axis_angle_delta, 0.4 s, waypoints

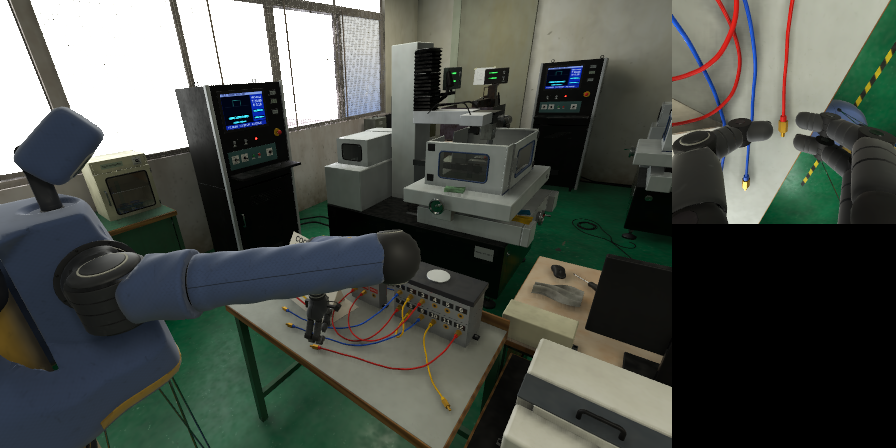R 616 -221 927, 0 1 -100, -94 -34 0, 25, tips 0 -25 158, 15 23 160, -15 23 160. Base. Camera -15 -938 1787, 67 63 -40, 66 -74 -7

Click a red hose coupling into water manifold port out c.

position: -0.6 1.0 -3.1; rotation: 0.07 0.15 0.99 1.6; gripper: 2.6; thumb: 0.0 0.0 0.0; index: 0.0 0.0 0.0; middle: 0.0 0.0 0.0
base: 0.0 0.0 0.1
